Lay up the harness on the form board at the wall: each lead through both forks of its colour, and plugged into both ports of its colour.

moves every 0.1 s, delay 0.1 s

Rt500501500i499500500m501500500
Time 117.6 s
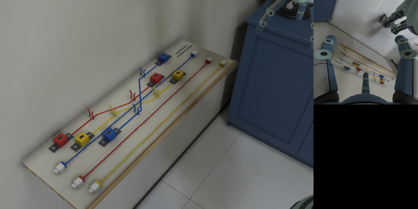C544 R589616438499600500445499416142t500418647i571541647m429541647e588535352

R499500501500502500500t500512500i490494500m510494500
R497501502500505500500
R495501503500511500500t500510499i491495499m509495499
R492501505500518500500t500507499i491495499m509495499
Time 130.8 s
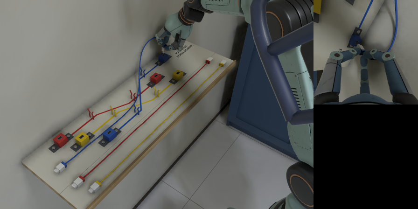C544 R506662490456583534434444551008t500477647i506498638m493498639e567583393

hold
hold
R500504500
R499508500
R499508500
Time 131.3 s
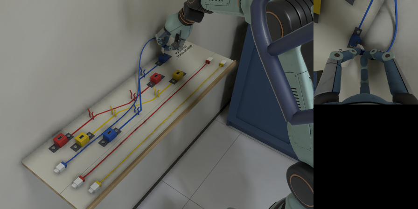C544 R506663490456583534434444551008t500477647i506498638m493498639e567583393

R499507500
R499506500499502499500
R499506501499504498500
R499508501499503498500
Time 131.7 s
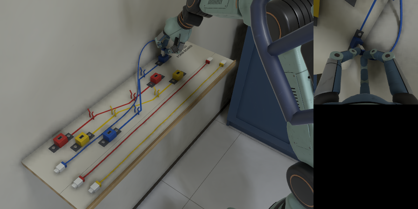C544 R506665490457583535435445552008t500477647i506498638m493498639e566584394

R499510500499502499500
R500512500
R500514500m516496489
R499516500i485495489m517495488
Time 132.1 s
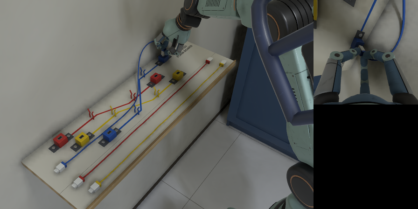C544 R506667491459584536436446554007t500477647i506499638m493499638e565584394

R498515500i484495489
Ri484494488m517494488
hold
R499507500i483493487
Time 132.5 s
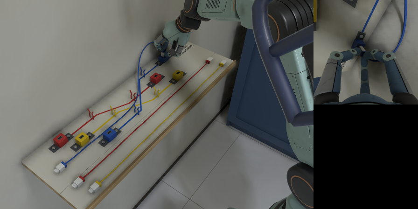C544 R506669490459584536436445554007t500478647i506500637m493500637e565585394

R500501500
R500500500
Rm517495488
hold
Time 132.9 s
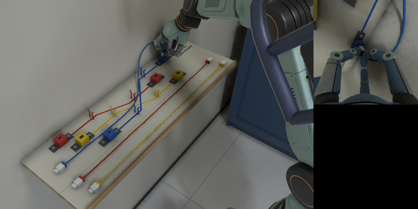C544 R506668491459584535436446554008t500477647i506498637m494498637e565585394

hold
Rt500493499i523520511m477521510
Rt500492499i528524512m473524511
Rt500494499i531525511m470525510
Rt500499500i510507502m490507502
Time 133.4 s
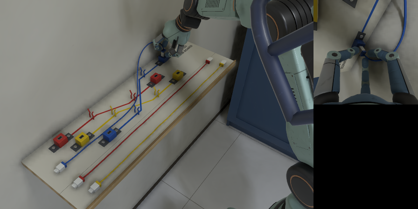C544 R506668490459584535436446554034t500471647i520512646m480512645e565585394

Ri497497499m503497499
Ri493494498m507493498
R502498498m505495499
R505496495
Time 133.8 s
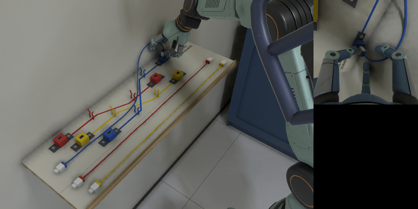C544 R506669490459584535436446554048t500470647i528517647m472517647e565585394

R510493491
R514491487
R517489480497502501500
R520490473493505502500
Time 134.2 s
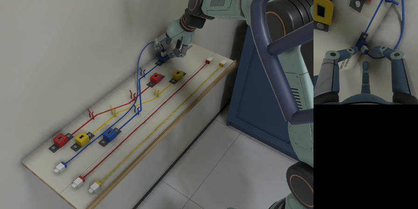C544 R510666487459584535436446554043t500470647i525515647m474515646e568582390

R518493465489508503500
R513497458486510504500
R504499453483512504500
R493500450482514503500
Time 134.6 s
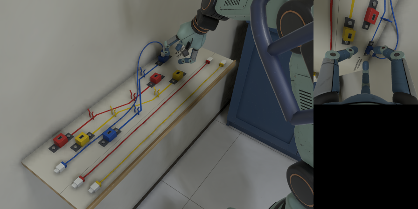C544 R517663472459587527445452568043t500470647i525515647m474515646e573576379

R481500449481514503500
R473500448481513502500
R468500448482513502500
R466500447482513501500
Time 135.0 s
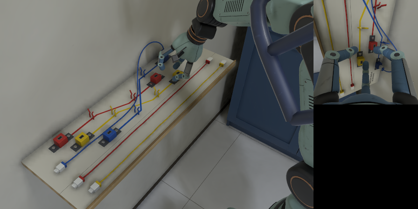C544 R510662449459590512463471589043t500470647i525515647m474515646e575573371

R465499449482513501500
R463500450482514501500
R461500452481514500500
R457500455481514499500
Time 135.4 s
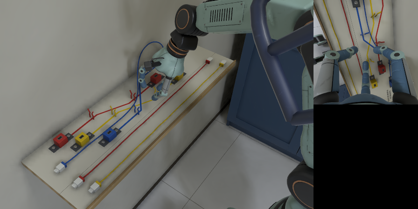C544 R495662426459591497483496599043t500470647i525515647m474515646e575572368

R453500459480514498500
R450500461480515498500
R449500463480515497500
R448500463480514496500
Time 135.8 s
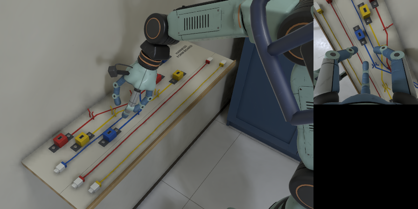C544 R476662407459589480506524597043t500470647i525515647m474515646e567575371

R449501465480514496500
R450503465481514495500
R456506466482513495500
R462510468484511495500
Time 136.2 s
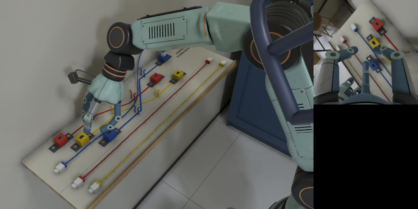C544 R455663391461584464529549582043t500470647i525515647m474515646e553582376

R470513472486509496500
R477516477488508497500
R485513484492506498500
R492509489495503498500
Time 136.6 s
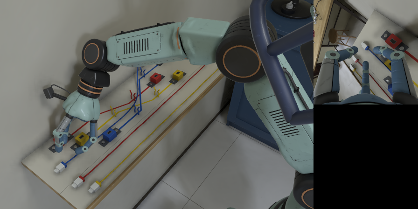C544 R441668378461578452544562565043t500470647i525515647m474515646e542590377

R496506493497502499500
R498502498
hold
hold
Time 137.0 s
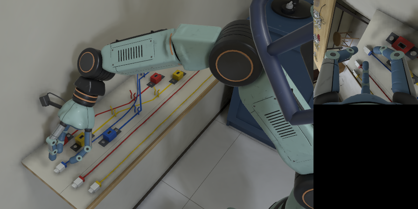C544 R439670374460577450547564560043t500470647i525515647m474515646e540592377

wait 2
R499505498501500499500t500505500i496497500m504498500
R497510495503500498500
R495514493504500497500t500505500i496497500m504498500
R495515492504500496500t500505500i496498500m504498500
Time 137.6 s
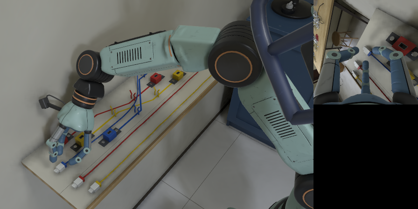C544 R438672374461578451548562562037t500474647i523513647m477513647e539592377

R497512495503500497500t500505500i496498500m504498500
R499506498t500505500i496498500m504498500
R500504499t500505500i496498500m504499500
Rt500505500i496499501m504499501
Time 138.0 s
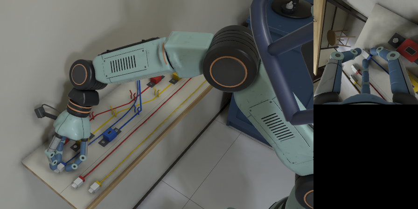C544 R437677372464582454550558564025t500480647i518509646m481509646e537594376

Rt500505500i496499501m503499501
R500503499t500505500i496499501m503499501
Rt500505500i500502500m500502500
Rt500505500
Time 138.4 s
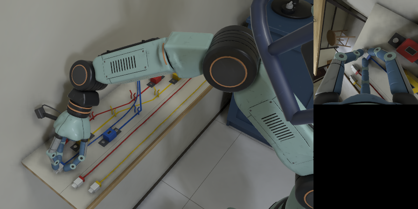C544 R437677372464582455550558564014t500486647i514506647m485506646e537594376

R499503500t500505500
R500503500t500502498i494499498m504499499
R500503500t500504497i491496497m508497497
hold
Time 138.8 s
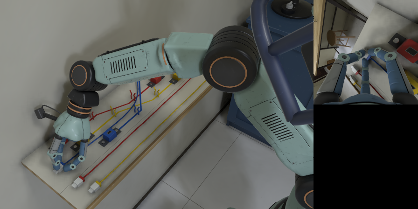C544 R437677371464582454550558564012t500490647i514506646m485506646e536594376

Rt500505497m508498497
Rt500506497i491497496m510497496
Ri490497495m511497496
R500499500t500506497i488496494m512496495
R500494499501499499500t500507497i487496494m513496494
R500487498502498499500t500507496i486495493m514495493
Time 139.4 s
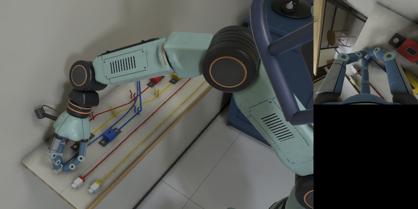C544 R437677371465582454550558564009t500491645i513505646m486506646e536594376

R499479495503498499500t500508496i485494492m515495492
R498472491505496498500i484494492m516494492
R497468486506494498500t500509495i483493491m517494491
R496465481507492497500
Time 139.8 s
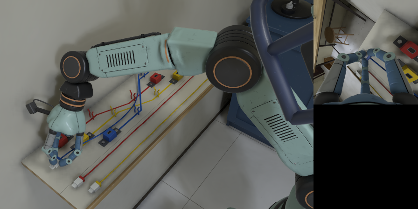C544 R436667368469585458548552570009t500492645i513505646m486506646e537592374

R496464477508491496500
R498468477508491495500
R502473477507491496500
R509481479506492497500
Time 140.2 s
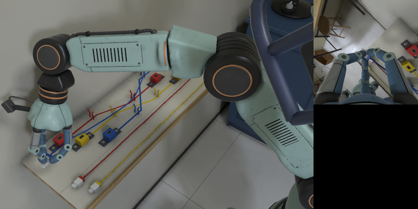C544 R436653359479591465541541582008t500492645i513505646m486506646e535593368

R516490481505493497500
R522498483504495497500
R526505484503496497500
R529507484502496498500
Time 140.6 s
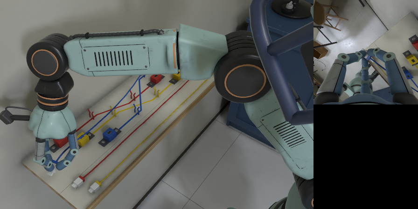C544 R444649351486594470534533588008t500492645i513505646m486506646e538589364

R529508485502496498500i483494491m518495491
R526506486502496498500
R521505488502497498500
R515504492
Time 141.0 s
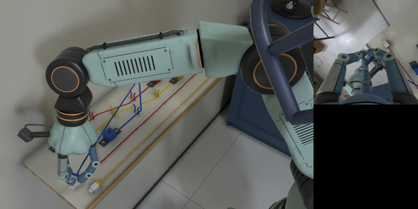C544 R456652345490596473530529591008t500492645i513505646m486506646e548582362

R509503495501499499500
R504501498
Rt500508496i482495491
hold
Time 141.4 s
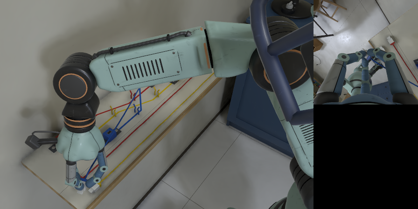C544 R459653343492596474529528592008t500492645i513505646m486506646e551580361

hold
hold
hold
hold
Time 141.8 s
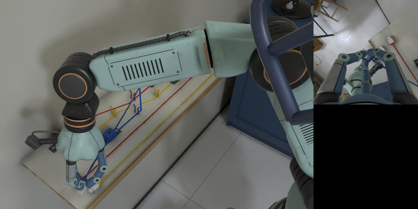C544 R459653343492596474529528592008t500492645i513506646m486506646e551580361

R501506498
R501513497
R501519498
R500524499
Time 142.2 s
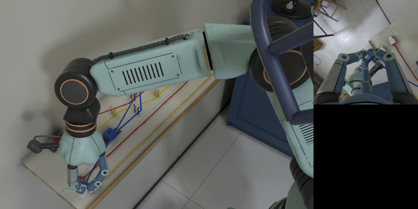C544 R460657342492596474529528592008t500492645i513506646m486506646e551581361

R500526501t500507496i482495490m519495490
R500524502
R499519505
R499515508
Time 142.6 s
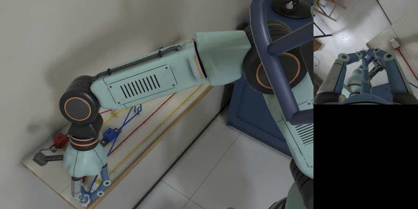C544 R460668343492596474529528592008t500492645i513506646m486506646e549582361

R502511508
R505508507
R507504507
R507503508
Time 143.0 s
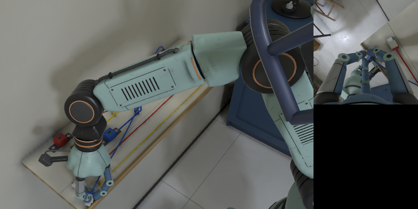C544 R461672346492596474529528592008t500492645i513506646m486506646e548582362

R504502508
R500500507
hold
R500500502
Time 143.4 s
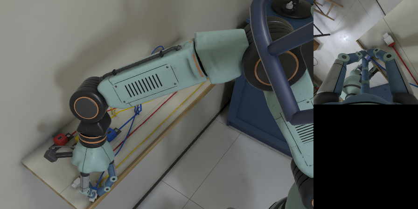C544 R462673349492596474529528592008t500492645i513506646m486506646e549582363

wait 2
Rt500506497m519496490
hold
R499499500
R495497503498502501500i481496490
R490494507495506503500
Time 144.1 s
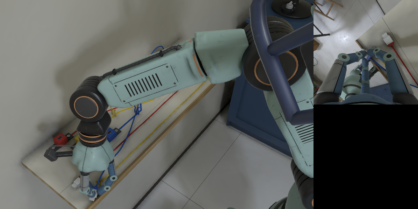C544 R462673350492596474529528592008t500492645i513506646m486506646e549582363

R481493514491510506500
R473494519489513508500
R469498522487514507500
R467502522487513507500
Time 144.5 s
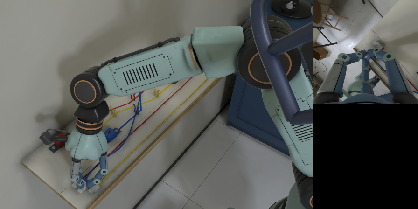C544 R454670355480591465539540583008t500492645i513506646m486506646e548583366

R472507519489511506500m520496490
R478510515491509504500t499505497
R486513509494505503500
R493515505497503502500
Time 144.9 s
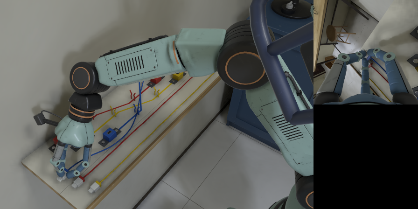C544 R441672363467582454548557567008t500492645i513506646m486506646e541589372

R496512503498502501500
R498508501499501501500
R499504501
hold
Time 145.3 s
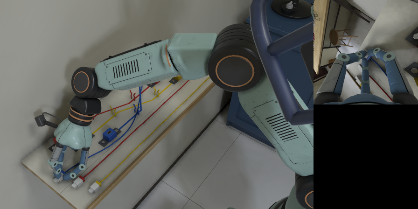C544 R439677364464580452549560563008t500492645i513506646m486506646e538592373

hold
Rt500504499i486496493m514495493
Rt500501500i495499498m505499498
Rt500499500i501501500m499501500
Rt500497499i502502500m498502500
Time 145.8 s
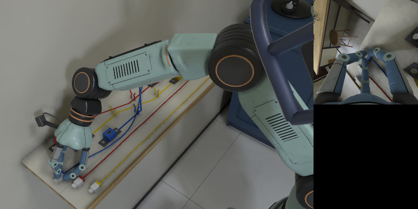C544 R439677365463580452549560563009t500492646i513506646m486506646e538592374

Rt500495500i504503500m496503500
Rt500479500i514509500m486510500
Rt500482501i516511500m484512500
Ri515512501m484512501
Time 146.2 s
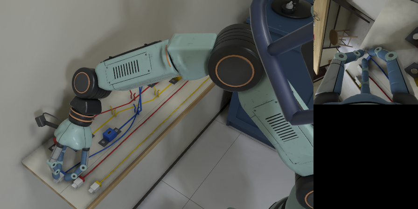C544 R439677364463580452549560563021t500483646i517508645m482508645e538592373

Ri512511501m487511502
Rm489511502
Ri508509502m490510503
Rm491510503
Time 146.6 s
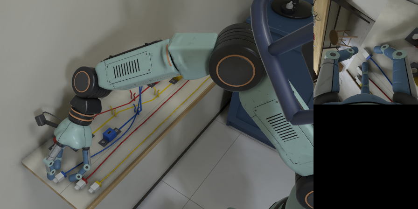C544 R439677364463580452548560563046t500471646i528514644m472514644e539591373

Ri506508503m492510503
Ri505508503m492511503
Ri504508504m492511504
hold
R500505499i504508503m493511504
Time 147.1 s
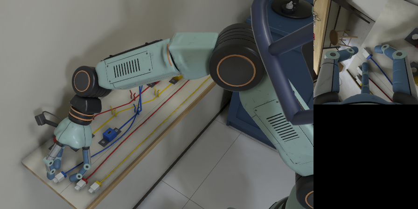C544 R439676365463580452548560563047t500471646i529515646m470515645e539591373

Rm493512504
R500506499i503508502
Ri503508502m493512503
Ri502508502
R500506499
R500504499i502508502
R500500499i501508502
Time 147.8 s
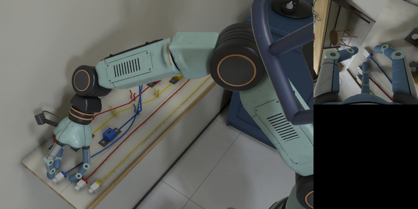C544 R439676365463580452548560563047t500471646i529516647m471516647e539591373

R500494499
R502489500499500500500i500505501m494510502
R504485501499500501500i498498499m497505500
R511487502497500502500i497493498m506493498
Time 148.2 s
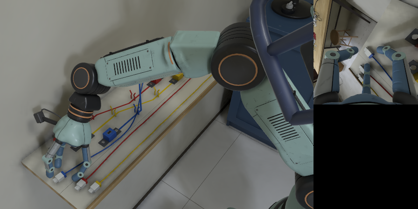C544 R439673364463580452549560563057t500471646i529523649m466526649e540590373

R519493502495500504500i497493498m509489498
R525500502493500505500m508490498
R528503502492500506500
R523504502494500505500
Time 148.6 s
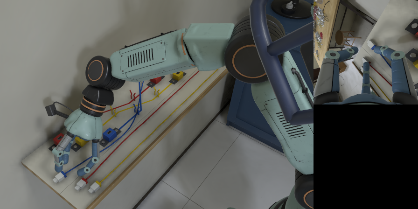C544 R446669365459574447545567559045t500471646i526516647m473517647e547586373

R514503502496499503500
R506502501
hold
hold
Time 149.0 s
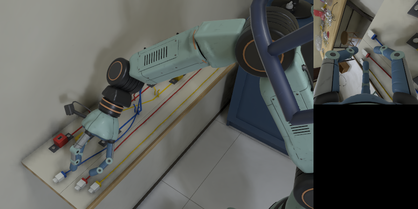C544 R453670366455568442541573554043t500471646i526515647m474515647e551583374

hold
R500501500
hold
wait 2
R502503498501500499500t500504501i495497500m504497500
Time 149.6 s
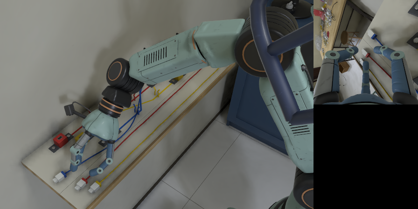C544 R453671366456568442541573554043t500471646i526515647m474515647e551583374

R503506496502499498500
R504509494504498497500t500505500i495497500m504497500
R505513494505498497500t500505500i496497500m505497500
R504514495504499498500t500509497i490494496m510495496
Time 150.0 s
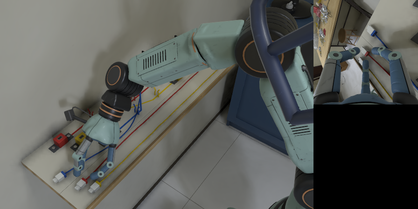C544 R455674364459572444543569558033t500476647i521512647m479512647e550583374

R503512497502499498500t500502500i498499500m502499500
R502509498
R500507499
Ri504505502m495505503
